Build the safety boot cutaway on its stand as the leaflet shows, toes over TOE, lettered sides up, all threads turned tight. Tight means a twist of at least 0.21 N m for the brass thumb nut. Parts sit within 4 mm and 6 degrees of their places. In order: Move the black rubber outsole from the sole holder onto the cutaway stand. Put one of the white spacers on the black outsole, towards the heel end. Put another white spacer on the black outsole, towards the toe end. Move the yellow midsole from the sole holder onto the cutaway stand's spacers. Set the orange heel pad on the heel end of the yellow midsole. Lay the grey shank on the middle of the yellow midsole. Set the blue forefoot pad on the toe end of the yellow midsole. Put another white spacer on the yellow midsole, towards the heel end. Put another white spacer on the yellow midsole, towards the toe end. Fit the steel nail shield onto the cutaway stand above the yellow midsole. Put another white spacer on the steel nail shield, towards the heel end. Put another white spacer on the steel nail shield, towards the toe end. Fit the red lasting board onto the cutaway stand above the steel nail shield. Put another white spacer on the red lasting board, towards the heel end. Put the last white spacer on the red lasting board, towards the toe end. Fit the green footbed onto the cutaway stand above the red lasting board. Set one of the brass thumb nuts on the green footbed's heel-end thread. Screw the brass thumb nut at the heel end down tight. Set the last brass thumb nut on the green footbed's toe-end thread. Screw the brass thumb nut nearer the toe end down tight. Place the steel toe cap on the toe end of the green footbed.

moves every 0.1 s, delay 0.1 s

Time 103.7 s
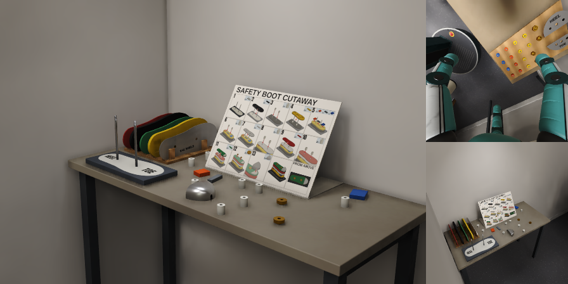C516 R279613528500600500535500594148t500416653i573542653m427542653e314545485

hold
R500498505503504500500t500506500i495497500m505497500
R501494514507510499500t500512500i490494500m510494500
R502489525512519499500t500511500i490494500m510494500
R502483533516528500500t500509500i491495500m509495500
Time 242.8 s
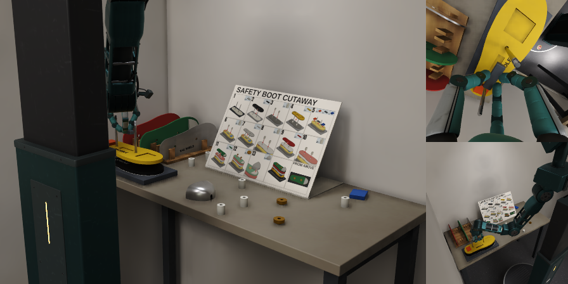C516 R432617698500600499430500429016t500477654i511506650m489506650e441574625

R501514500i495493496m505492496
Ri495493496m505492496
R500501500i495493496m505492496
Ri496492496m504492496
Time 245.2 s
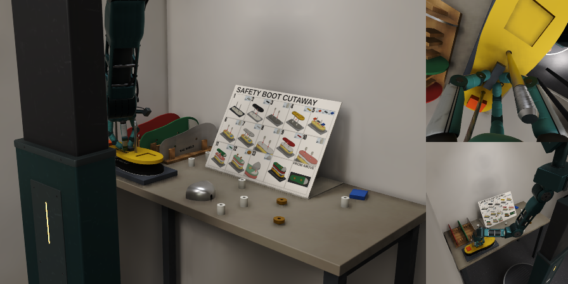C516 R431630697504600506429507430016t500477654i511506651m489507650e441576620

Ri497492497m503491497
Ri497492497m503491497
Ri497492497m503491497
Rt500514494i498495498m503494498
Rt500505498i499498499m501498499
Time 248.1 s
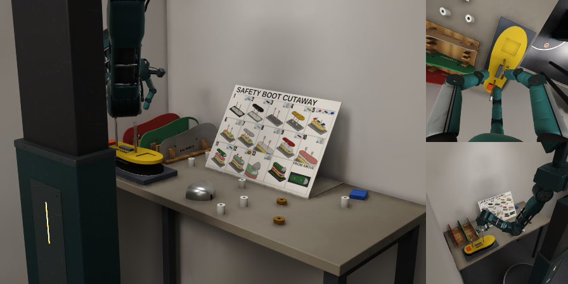C516 R448596690504599510418509443034t500475652i522513652m478513652e444576621

R551520466496514500500
R548524463495514499500
R545526461494513499500
R542527459494513499500
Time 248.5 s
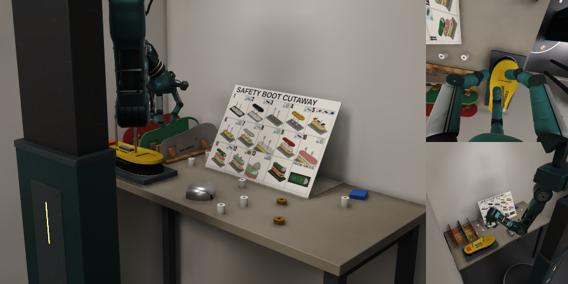C516 R466603677505600504410506458034t500475652i522513652m478513652e452580610

R539528457493513500500
R537529455492514500500
R536529455492515500500
R534528458493515500500
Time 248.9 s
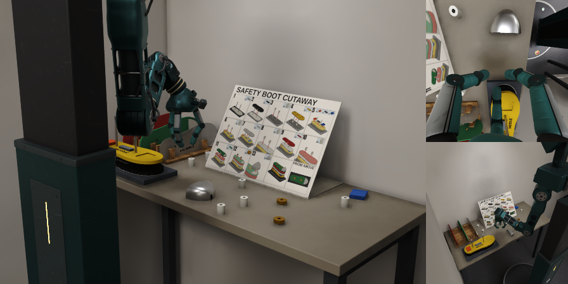C516 R483615659504600494403503475034t500475652i522513652m478513652e456583598

R532526463495514499500
R527519474497512499500
R521512484498509499500
R512506493499505499500
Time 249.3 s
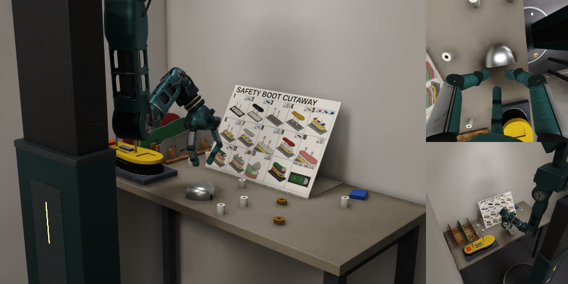C516 R497626643502599486400501496034t500475652i522513652m478513652e455583591

hold
hold
hold
B502500497
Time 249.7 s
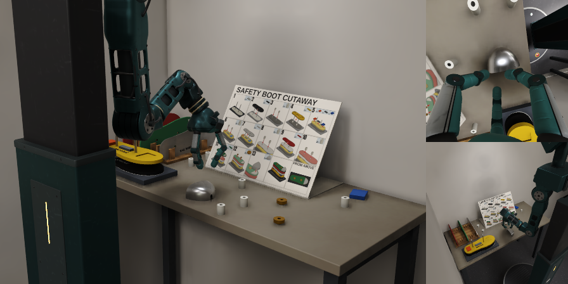C516 R499627642502599485400502499034t500475652i522513652m478513652e456583591

B507500488
B514500474
R502500501 B522499459
B529499446
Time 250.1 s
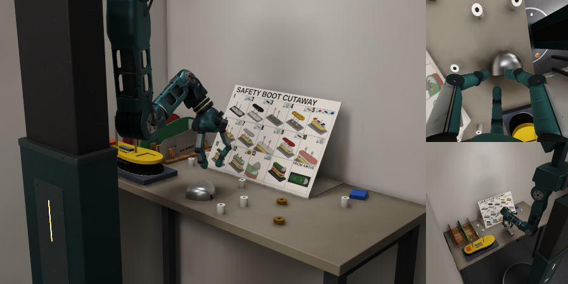C516 R504626642502599485400502504034t500475652i522513652m478513652e458583592

R503501501 B534498437
B538498429
B542497423
B544497421
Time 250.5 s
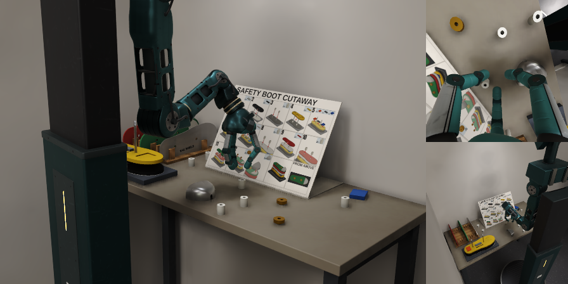C516 R527627639499599485402502522034t500475652i522513652m478513652e470583598

B544497420
B542497423
R500500499 B539497427
B535497436
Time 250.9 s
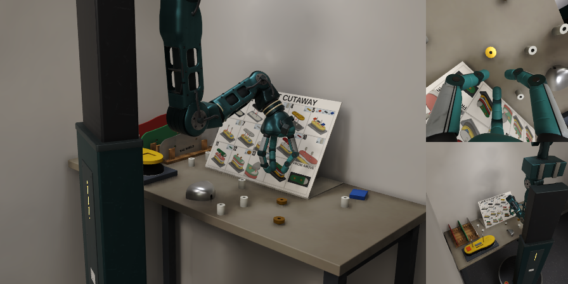C516 R553627630495599486410502543034t500475652i522513652m478513652e488583603

B530498447
B524499459
B516499471
B508499484
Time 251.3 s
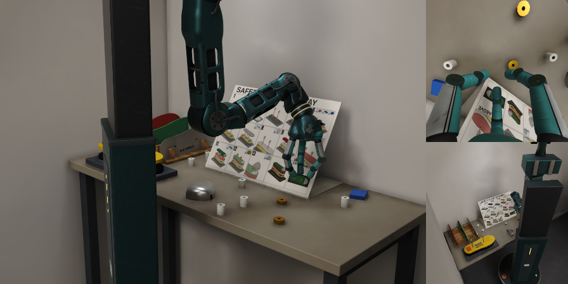C516 R567627622493599487417502555034t500475652i522513652m478513652e502583604

R498499501
hold
hold
hold
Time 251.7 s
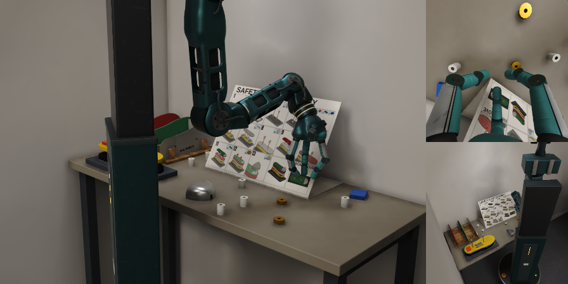C516 R569627621493599487418502557034t500475652i522513652m478513652e504583604

hold
R510498495500499499500t500496500i503502500m497502500 B500500500
R520495490501497498500t500491500i508505500m492505500
R534494485501493498500t500486500i512507500m488507500
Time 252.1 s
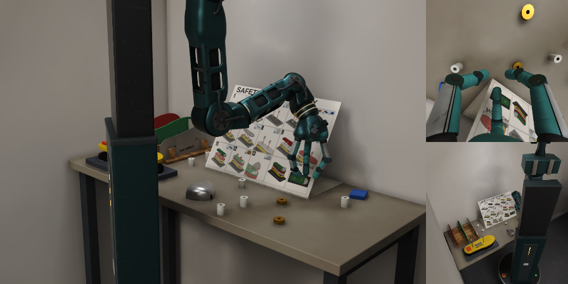C516 R570626620493599487418502557035t500474652i522513652m478513652e504583604

R544496483500489498500t500488500i511506500m489506500
R550502488500483499500t500493500
R551508498501478500500
R550513513504474500500
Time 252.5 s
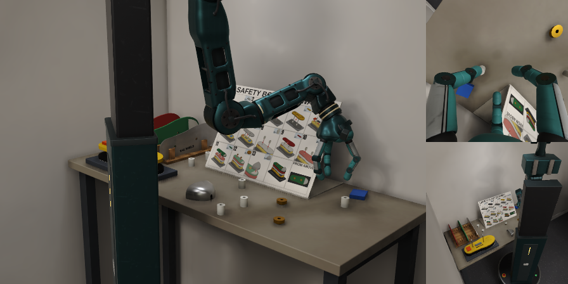C516 R589626614497599487409503540064t500459652i535520653m465520653e512583607

R547516525506471501500
R539517534508472501500
R531516536508477500500
R520516529507485499500
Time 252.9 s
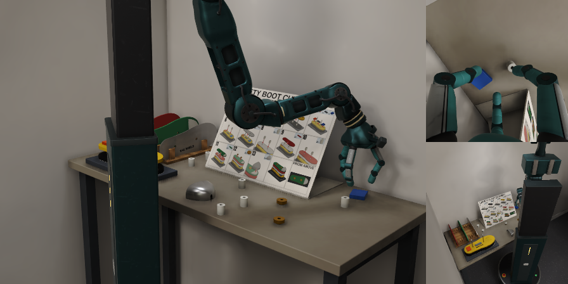C516 R607632624499600495400499504065t500459652i535520653m465520653e526580609

R511515518504491499500
R504510509
R501504504
R500501501501500500500
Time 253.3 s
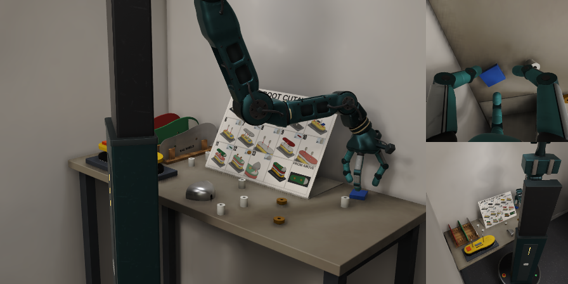C516 R612637631500600499400500493065t500459652i535520653m465520653e531578611

hold
hold
hold
hold
R499506507500499499500
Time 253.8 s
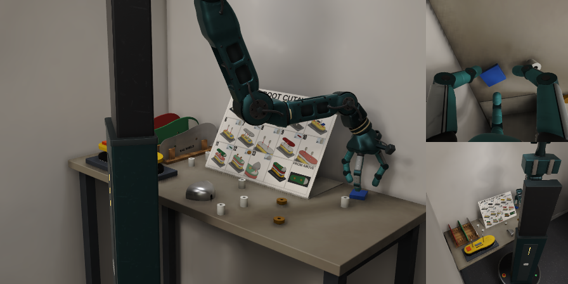C516 R612637631500600500400499493065t500459652i535520653m465520653e531578611

R499513513
R500519513500499500500
R502520507
R501518503
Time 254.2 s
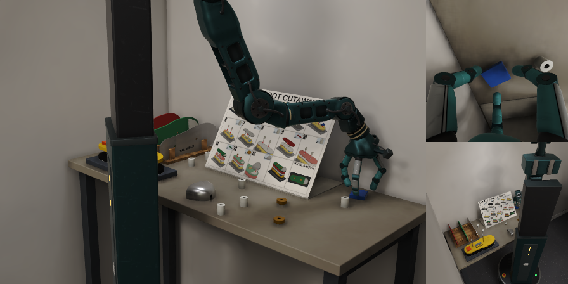C516 R612643635500600500400500491065t500459652i535520653m465520653e532577613

R501513501
R500506500
hold
hold
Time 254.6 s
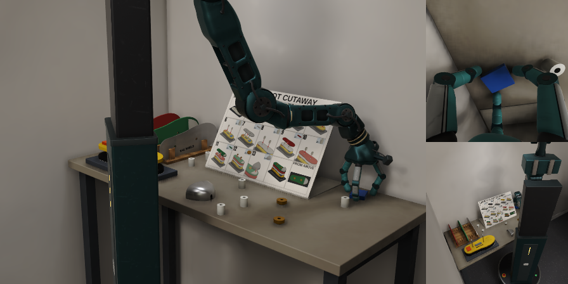C516 R612646636500600500400500491065t500459652i536521652m465520652e533576613

R499501499500500500500t500505500i496498500m504498500
R499498499
Rt500505500m504498500
R500498500t500505500i496498500m504498500
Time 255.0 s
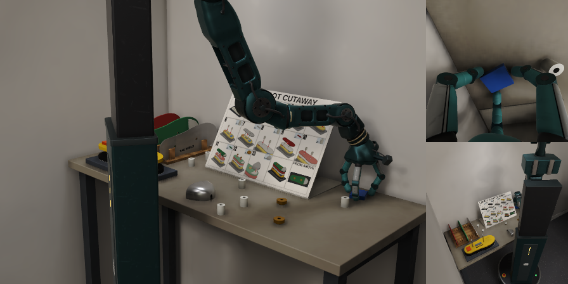C516 R612646635500600500400500491060t500463652i533519652m467519652e533577613

Rt500505500i496498500m504498500
Rt500505500i496498500m504498500
Rt500499500i496498500m499500500
Rt500503499i497499499m503498499
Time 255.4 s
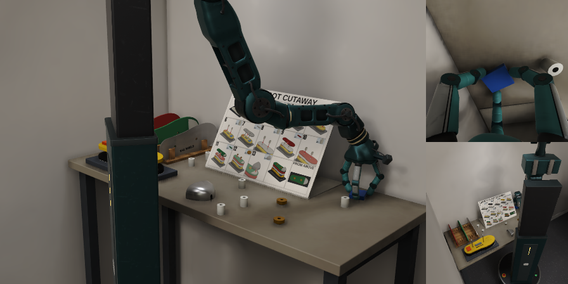C516 R612646635500600500400500491051t500468653i530517652m470517653e533577613

Rt500507498i493496498m509495498
Rt500512496i489494496m514492495
Rt500512496i488493496m514492495
hold
hold
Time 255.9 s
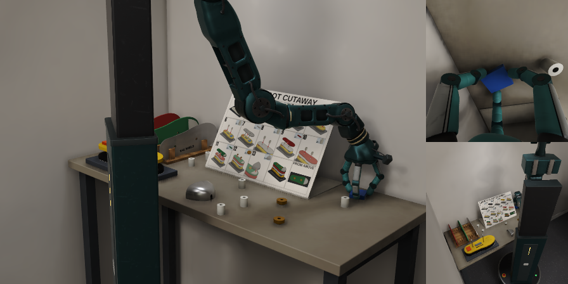C516 R612646635500600500400500491047t500469652i527516652m471517652e533577613

R501498500m513492495
R500489500m513492495
R500479499
R498475496500502500500
R496475492501504501500
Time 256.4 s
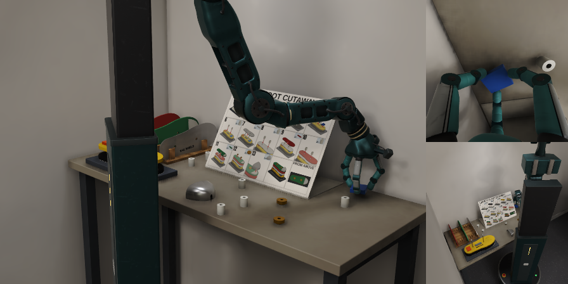C516 R612642635500600500400500491047t500469652i527516652m471517652e532577613

R491477484502510502500
R485479477502515502500m513491495
R477482474503520503500m513491495
R471485476504522504500m513491495
